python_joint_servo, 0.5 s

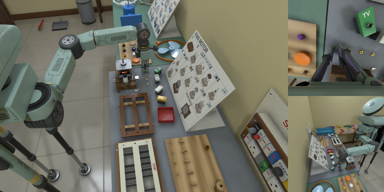R joints -82 99 90 80 81 92 -8, 665 398 20, 0 0 -100, 18 -98 0, 14. Torso joints 554. Base. Camera 571 -477 770, 6 66 -75, 99 -14 -4
arm.servo_j([-1.439, 1.734, 1.574, 1.393, 1.410, 1.601, -0.133])
arm.gripper.move(0.014)
torso.move(0.554)
base.move(0.000, 0.000, 0.000)

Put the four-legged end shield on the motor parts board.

arm.servo_j([-1.460, 1.827, 1.502, 1.388, 1.331, 1.684, -0.185])
arm.gripper.move(0.044)
